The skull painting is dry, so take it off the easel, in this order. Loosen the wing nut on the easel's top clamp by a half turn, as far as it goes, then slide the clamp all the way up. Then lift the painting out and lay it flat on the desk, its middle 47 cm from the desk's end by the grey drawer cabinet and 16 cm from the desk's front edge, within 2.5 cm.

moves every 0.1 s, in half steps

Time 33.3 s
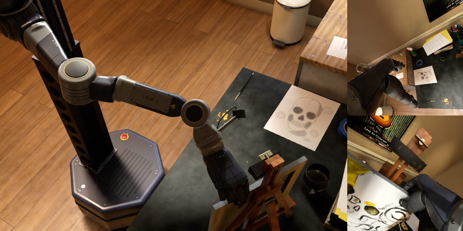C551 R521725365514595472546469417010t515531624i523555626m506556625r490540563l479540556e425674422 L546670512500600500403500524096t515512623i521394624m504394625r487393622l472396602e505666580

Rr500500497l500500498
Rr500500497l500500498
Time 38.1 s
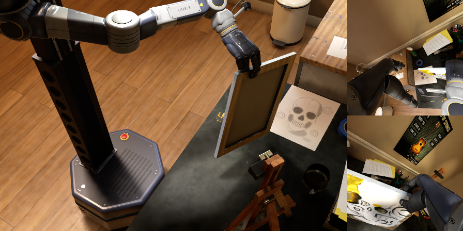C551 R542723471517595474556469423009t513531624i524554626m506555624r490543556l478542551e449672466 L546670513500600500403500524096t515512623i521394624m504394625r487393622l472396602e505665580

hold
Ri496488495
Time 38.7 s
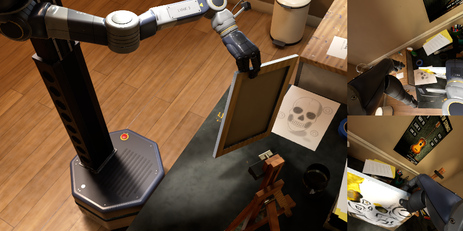C551 R542723470517595474556469423009t515531624i524555626m506555624r490543556l478542551e449672465 L546670513500600500403500524096t515512623i521394624m504394625r487393622l472396602e505665580

hold
R496496501
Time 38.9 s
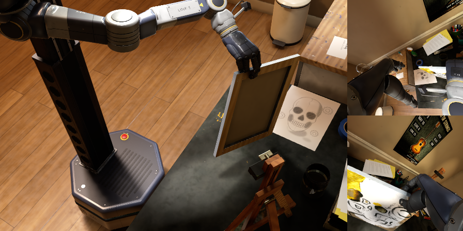C551 R542723470517595474556468423009t515531624i523555626m506555624r490543556l478542551e449671465 L546670513500600500403500524096t515512623i521394624m504394625r487393622l472396602e505665580

R496500501
R492512499
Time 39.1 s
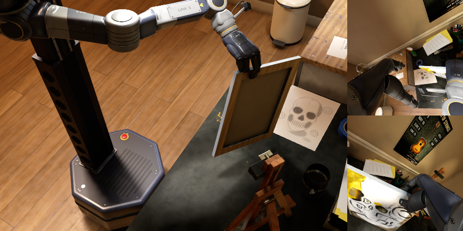C551 R542723470517595474556469423009t515531624i523555626m506555624r490543556l478542551e449671465 L546670513500600500403500524096t515512623i521394624m504394625r487393622l472396602e505665580

R487524500t505529487i497485493m499490495
R488532498
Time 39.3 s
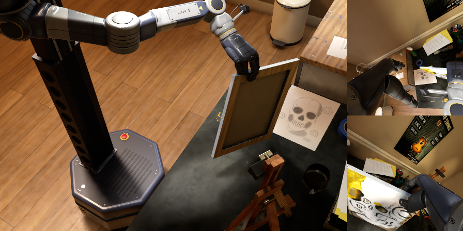C551 R541727471517595474556469423009t515531624i523555626m505555624r490543556l478542551e449673465 L546670513500600500403500524096t515512623i521394624m504394625r487393622l472396602e505665580

R490534499
R492528499
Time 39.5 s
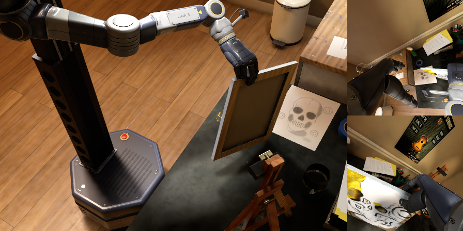C551 R540731470517595474556469423008t515532624i524555626m504555624r490543556l478542551e449675465 L546670513500600500403500524096t515512623i521394624m504394625r487393622l472396602e505665580

R492520498
R482512490504500495500t505529488m501491496
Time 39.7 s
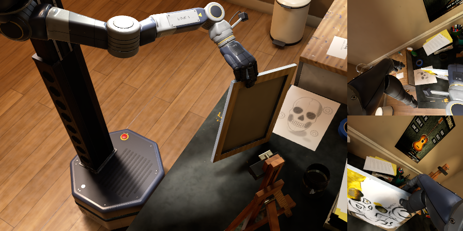C551 R540733470517595473556468423008t515532624i524555626m504555624r490543556l478542551e449676465 L546670513500600500403500524096t515512623i521394624m504394625r487393622l472396602e505665580

R471510480508504494500
R467512472513510494500
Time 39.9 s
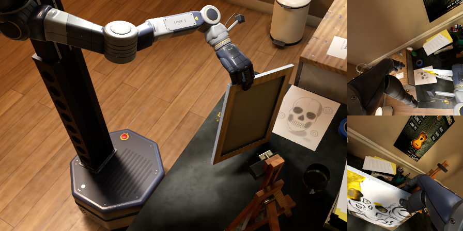C551 R537734468520595477553470421008t515532624i524555626m506555624r490543556l478542551e447677460 L546670513500600500403500524096t515512623i521394624m504394625r487393622l472396602e505665580

R469514467515518492500m500489495
R475512469518524495500
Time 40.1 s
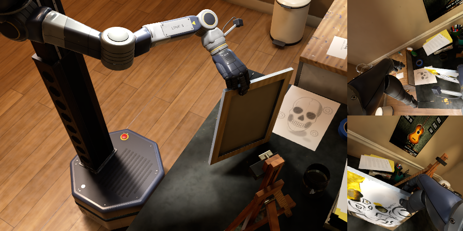C551 R534735465521596480548472417008t515532624i524555626m506555624r490543556l478542551e446678455 L546670512500600500403500524096t515512623i521394624m504394625r487393622l472396602e505665580

R480510472519530500500e499502497
R485506474520532502500
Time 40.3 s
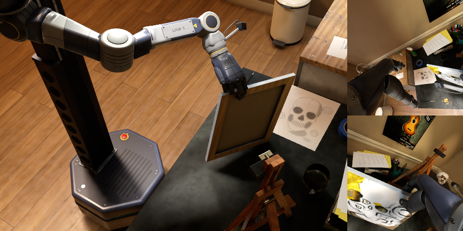C551 R532737461518597486536480409008t515532624i524555626m507555624r490543556l478542551e445678454 L546670512500600500403500524096t515512623i521394624m504394625r487393622l472396602e505665580

R489506477520532504500
R487506475520532504500
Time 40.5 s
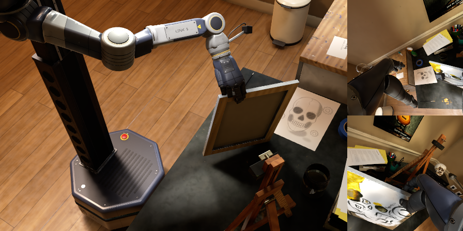C551 R531738459515598491525488404008t515532624i524555626m507555624r490543556l478542551e446678455 L547670513500600500403500524096t515512623i521394624m504394625r487393622l472396602e505665580

R485506474520532504500
R482506473520532502500i497485494m498488494
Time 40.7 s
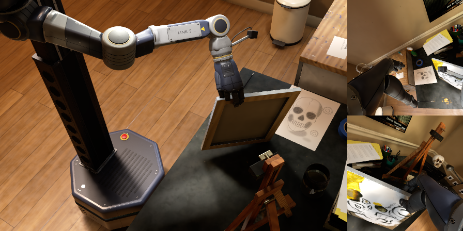C551 R530739457513599497513495401008t515532624i524555626m507555624r490543556l478542551e446679456 L547670513500600500403500524096t515512623i521394624m504394625r487393622l472396602e505665580

R479508474520532502500
R473512472520532502500
